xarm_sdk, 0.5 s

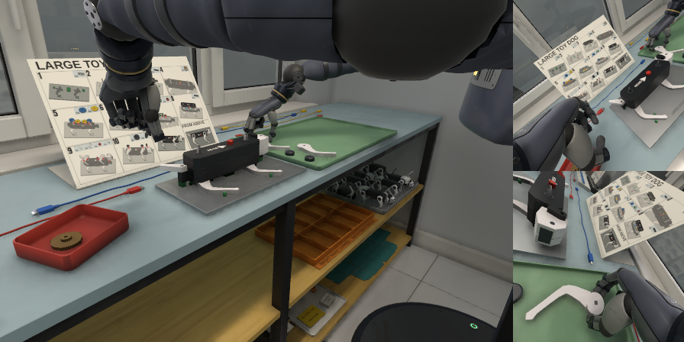R 608 -290 738, 0 0 -100, 86 51 0, 36, tips 15 20 124, 24 72 125, 6 71 125, -10 40 64, -21 39 58. L 651 226 872, -11 -13 -99, -76 65 0, 12, tips 18 -28 107, 18 -66 108, 7 -43 74, -10 -40 66, -21 -39 60. Base. Camera 337 671 1024, 27 -89 -37, -96 -29 2
right.set_servo_cartesian([607.8, -290.1, 738.2, -180.0, 0.1, 120.4])
right.set_gripper_position(319)
right.move_thumb(15.0, 20.2, 124.0)
right.move_index(23.6, 71.8, 124.9)
right.move_middle(6.2, 70.7, 124.6)
right.move_ring(-9.8, 40.1, 64.1)
right.move_little(-21.0, 38.9, 57.7)
left.set_servo_cartesian([650.6, 225.8, 871.7, -179.8, -9.6, -130.7])
left.set_gripper_position(104)
left.move_thumb(17.8, -27.8, 106.8)
left.move_index(17.7, -65.8, 108.2)
left.move_middle(6.5, -43.3, 74.4)
left.move_ring(-9.9, -39.8, 66.0)
left.move_little(-21.0, -39.0, 59.5)
base.move(0.0, 0.0, 0.0)

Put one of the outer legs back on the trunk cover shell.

right.set_servo_cartesian([607.9, -290.0, 775.1, -180.1, 0.1, 120.5])
right.set_gripper_position(178)
right.move_thumb(16.0, 35.4, 121.2)
right.move_index(22.8, 64.9, 124.1)
right.move_middle(6.1, 63.7, 122.7)
right.move_ring(-9.7, 40.0, 59.3)
right.move_little(-20.8, 39.7, 53.4)
left.set_servo_cartesian([651.2, 225.7, 871.5, -179.8, -9.6, -130.7])
left.set_gripper_position(105)
left.move_thumb(17.7, -28.2, 106.8)
left.move_index(17.2, -66.2, 108.1)
left.move_middle(6.5, -43.4, 74.6)
left.move_ring(-9.9, -39.9, 65.7)
left.move_little(-21.1, -39.2, 58.7)
